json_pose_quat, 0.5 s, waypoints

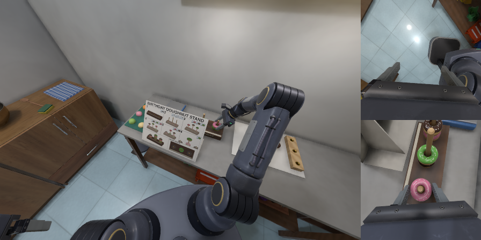R 478 -401 886, 20 46 -86, 92 -38 0, 59. L 141 401 1086, 0 0 -100, 0 -100 0, 110. Base. Camera 46 -21 1530, 63 -17 -75, -26 -96 0
{"right": {"position": [0.478, -0.401, 0.886], "rotation": [0.143, -0.803, -0.536, -0.218], "gripper": 0.059}, "left": {"position": [0.141, 0.401, 1.086], "rotation": [0.001, -1.000, 0.000, 0.001], "gripper": 0.110}, "base": [0.000, 0.000, 0.000]}

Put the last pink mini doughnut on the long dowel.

{"right": {"position": [0.479, -0.402, 0.896], "rotation": [0.142, -0.804, -0.535, -0.218], "gripper": 0.073}}
